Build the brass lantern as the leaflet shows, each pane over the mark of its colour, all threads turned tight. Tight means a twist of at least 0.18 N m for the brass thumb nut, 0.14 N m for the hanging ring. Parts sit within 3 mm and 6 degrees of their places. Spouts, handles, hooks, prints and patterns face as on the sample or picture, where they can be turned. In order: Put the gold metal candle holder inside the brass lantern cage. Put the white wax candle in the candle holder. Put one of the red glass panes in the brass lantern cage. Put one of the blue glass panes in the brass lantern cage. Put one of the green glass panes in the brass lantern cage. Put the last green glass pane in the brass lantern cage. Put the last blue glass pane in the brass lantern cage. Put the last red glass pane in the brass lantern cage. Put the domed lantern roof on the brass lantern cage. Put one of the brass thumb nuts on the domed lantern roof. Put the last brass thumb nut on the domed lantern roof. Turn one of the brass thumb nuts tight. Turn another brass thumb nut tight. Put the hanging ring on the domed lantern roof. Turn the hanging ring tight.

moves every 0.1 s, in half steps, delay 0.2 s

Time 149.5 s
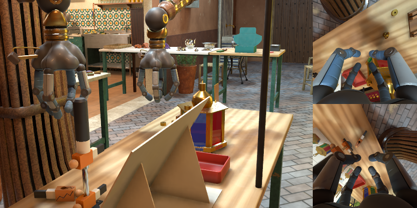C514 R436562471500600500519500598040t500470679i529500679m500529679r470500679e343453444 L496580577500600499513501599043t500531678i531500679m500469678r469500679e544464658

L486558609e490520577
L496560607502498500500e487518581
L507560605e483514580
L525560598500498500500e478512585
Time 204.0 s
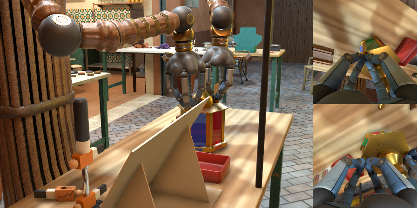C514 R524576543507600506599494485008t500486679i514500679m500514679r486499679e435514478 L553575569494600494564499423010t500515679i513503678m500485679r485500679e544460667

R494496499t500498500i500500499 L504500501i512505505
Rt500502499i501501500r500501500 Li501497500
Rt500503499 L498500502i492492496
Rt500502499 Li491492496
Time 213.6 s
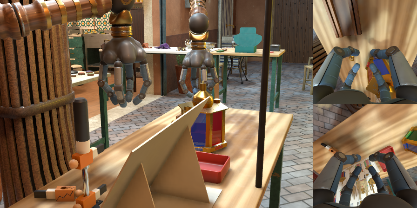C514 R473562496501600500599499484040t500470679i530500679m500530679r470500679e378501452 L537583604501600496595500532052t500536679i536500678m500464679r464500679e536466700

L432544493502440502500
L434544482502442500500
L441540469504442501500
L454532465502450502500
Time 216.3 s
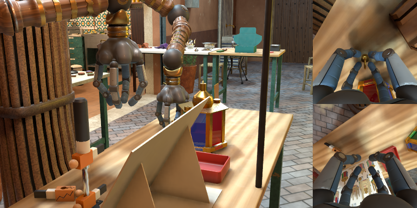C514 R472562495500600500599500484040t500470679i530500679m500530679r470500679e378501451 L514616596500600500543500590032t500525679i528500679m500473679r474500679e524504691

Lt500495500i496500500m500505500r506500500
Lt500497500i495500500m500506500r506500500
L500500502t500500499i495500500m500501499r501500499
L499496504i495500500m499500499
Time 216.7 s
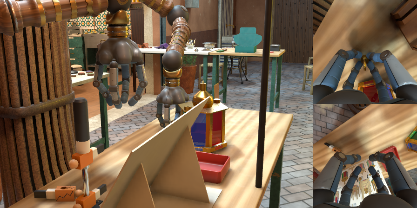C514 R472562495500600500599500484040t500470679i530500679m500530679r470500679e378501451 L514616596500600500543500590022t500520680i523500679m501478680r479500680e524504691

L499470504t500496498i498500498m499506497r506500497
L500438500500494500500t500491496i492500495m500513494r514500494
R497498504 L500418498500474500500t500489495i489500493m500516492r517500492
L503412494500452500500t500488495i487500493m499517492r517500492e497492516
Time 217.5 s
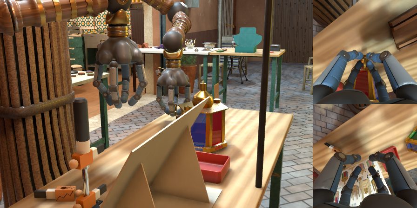C514 R472562495500600500599500484040t500470679i530500679m500530679r470500679e378501451 L516591594500600500503500600020t500519679i520500678m501479679r481500679e524501696

L523420466500440500500i484499491
L523422462500440500500e510508459
L524424456500440500500e515504450
L529426453500440500500e516502446
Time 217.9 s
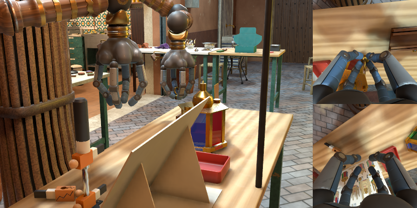C514 R472562495500600500599500484040t500470679i530500679m500530679r470500679e378501451 L520575587500600500464500593020t500519679i520500678m501480679r481500679e525503690

L532432449500440500500e527480440
L532434447500440500500e538460440
L535438445500440498500e542444439
L537442444500442498500e538444438
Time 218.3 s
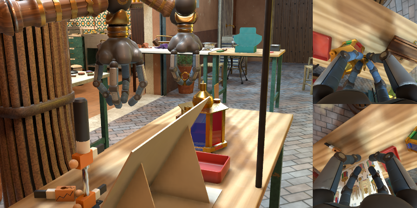C514 R472562495500600500599500484040t500470679i530500679m500530679r470500679e378501451 L528558575499600500423499564020t500519679i520500678m501480679r481500679e530499678

L538450440498444500500e526462438
L535460441498446500500e514484437
L529482454498456500500e506496448
L522502468498468500500r520500489
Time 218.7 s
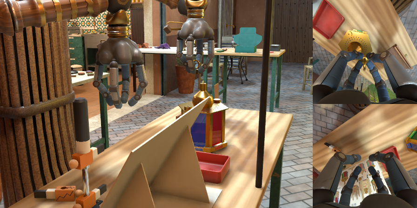C514 R472562495500600500599500484040t500470679i530500679m500530679r470500679e378501451 L535548563499600500405499530020t500519679i520500678m501480679r481500679e536491665

L511516484498482498500
L502520498
L497514504
hold
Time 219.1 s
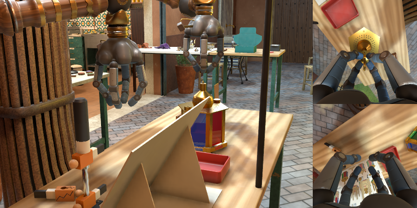C514 R472562495500600500599500484040t500470679i530500679m500530679r470500679e378501451 L539550557500600500400500510020t500519679i520500678m501479679r481500679e536492660

L499500504t500491496i489500495m498515493r514500493
hold
Lt500491495r515500492
Li489499494m498515492
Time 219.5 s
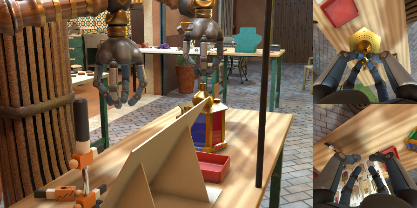C514 R472562495500600500599500484040t500470679i530500679m500530679r470500679e378501451 L539550557500600500401500510020t500519679i520500678m501479680r481500680e536493660

hold
hold
hold
L497510504500496500500
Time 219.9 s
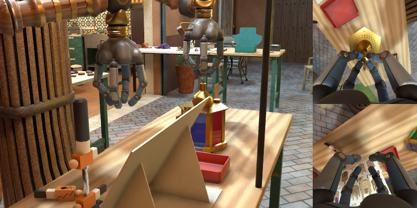C514 R472562495500600500599500484040t500470679i530500679m500530679r470500679e378501451 L539550557500600500401500510020t500519679i520500678m501479680r481500680e536493660

L498522502500492500500
L500522502
L499516504
L499512504
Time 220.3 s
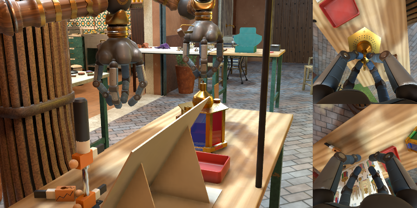C514 R472562495500600500599500484040t500470679i530500679m500530679r470500679e378501451 L539554557500600500400500507020t500519679i520500678m501479680r480500680e534495660

L497512504
L497508504
L499502504
Lt500490495i487500493m498517491r516499491
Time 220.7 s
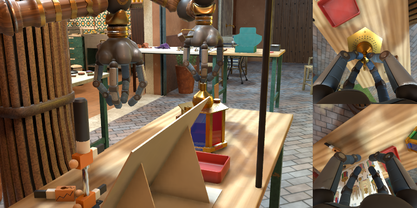C514 R472562495500600500599500484040t500470679i530500679m500530679r470500679e378501451 L539556557500600500400500507020t500519679i520500678m501479680r481500679e534497661

Lt500488494i485500492m498519490r518499490
L499502504500506500500t500487494i484500491m498521489r520499489
L499502504500542500500e510480500
L499502504500580500500m498520489
L499502504500598500500e518460499
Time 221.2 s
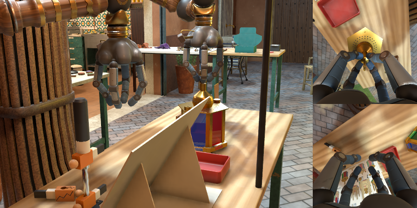C514 R472562495500600500599500484040t500470679i530500679m500530679r470500679e378501451 L539557557500600500401500512020t500519679i520500678m501479680r481500679e535495661

L499502504500600502500
L499502504500602502500
L499500504500602500500e515460497
L497502504500600500500
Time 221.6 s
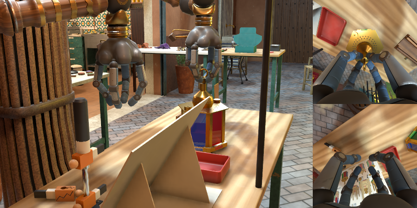C514 R472562495500600500599500484040t500470679i530500679m500530679r470500679e378501451 L539557557500600500441500580020t500519679i520499678m500479680r481500679e538487661

L497502504500598500500
L497502504500598500500e509472496
L497502504500596500500i485501492m500521489r520497489
L497502504500596500500e509470494
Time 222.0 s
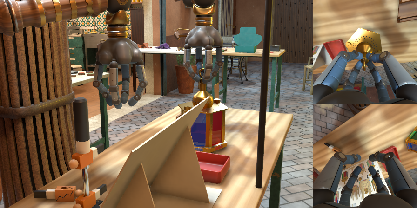C514 R472562495500600500599500484040t500470679i530500679m500530679r470500679e378501451 L539557557500600500511500599019t500518679i520499678m500479680r481501679e541480661

L497502504500596500500
L495502503500596502500
L495502503500598502500e506474491
L495502503500598500500
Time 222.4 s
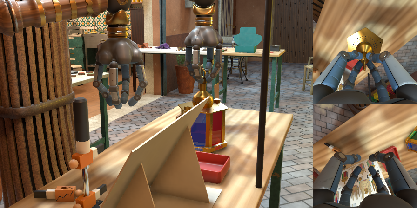C514 R472562495500600500599500484040t500470679i530500679m500530679r470500679e378501451 L539557557500600500573500568019t500518679i520499678m500479680r480500680e542474661

L495502503500596500500
L495502505500596500500e505478495
L495502505500596500500
L495502505500596500500
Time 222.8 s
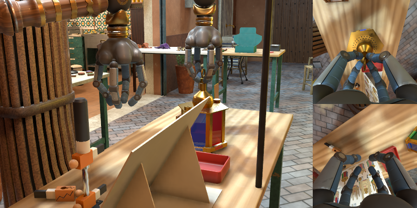C514 R472562495500600500599500484040t500470679i530500679m500530679r470500679e378501451 L540557556500600500600500502019t500519679i520500678m500480680r480500680e544468660

L497502506500596500500e503482492
L497502506500598500500
L497502506500598500500m500521488r520496488
L497502506500596502500e501488492
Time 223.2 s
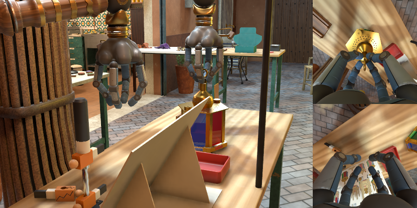C514 R472562495500600500599500484040t500470679i530500679m500530679r470500679e378501451 L539557556500600500576499435019t500519679i520500678m500480680r480500680e544463659

L497502506502586502500
L497502506500552500500
L497502508500518500500
hold
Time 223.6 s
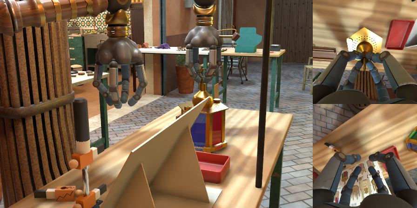C514 R472562495500600500599500484040t500470679i530500679m500530679r470500679e378501451 L539557556500600500529500404019t500519679i520500678m501480679r481500679e545461658

hold
L499498504500500500500t499487492m498520488r519498489
hold
Li485498492m497520488
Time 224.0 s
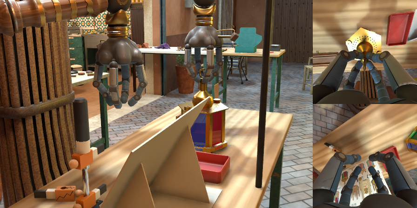C514 R472562495500600500599500484040t500470679i530500679m500530679r470500679e378501451 L539557556500600499526500403019t500519679i520501678m502480679r481499679e545461658

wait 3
L499498504
hold
Lt499488494i487498493m497518490r518500490
L499500504t500495497i494499497m499509496r508500496
L499502506500498500500t500501500i501500500m500499500r499500500
L499502506500496500500
L499502504500492500500t500501500i501500500m500498500r499500500
L499502504500466500500t500501500i502499500m500498500r498500500
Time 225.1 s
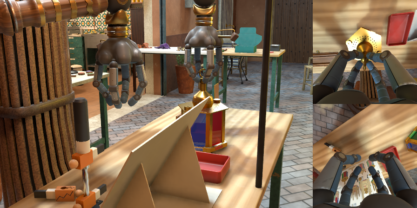C514 R472562495500600500599500484040t500470679i530500679m500530679r470500679e378501451 L539557556500600500528500404023t500521680i522501678m502478679r479499680e545461658

L499502504500432500500t500503500i504499500m500496500r497500500
L498500502500412500500t500504499r496500499e498514500
L498498502500406500500t500503499i501500500
L498496502500406500500m499499500
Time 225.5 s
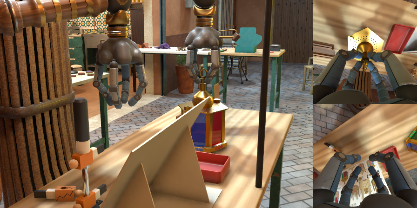C514 R472562495500600500599500484040t500470679i530500679m500530679r470500679e378501451 L539557557500600500566500425029t500524679i525500678m502475679r476499679e544464659

L498498502500408500500r499501500e496522499
L499500504502406500500r500501500
L499500504502404500500
L500500502500404500500i500500501m499500500e496520499
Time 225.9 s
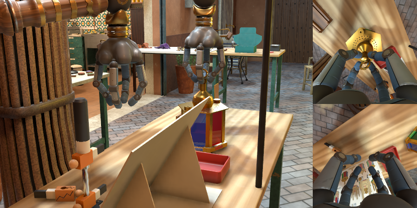C514 R472562495500600500599500484040t500470679i530500679m500530679r470500679e378501451 L539557557499600500600501495032t500526679i525501678m501474679r474500679e544468659

L498500502500402500500
L500498502500402498500
L497498504500402500500e494526501
L497498504500402500500
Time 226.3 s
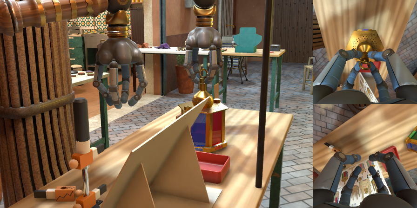C514 R472562495500600500599500484040t500470679i530500679m500530679r470500679e378501451 L539557556500600500583500556032t500526679i525501679m500474679r474500679e542473660

L500498502500402500500
L498500502500402500500e491530496
L500500502500402500500
L497498504500402500500
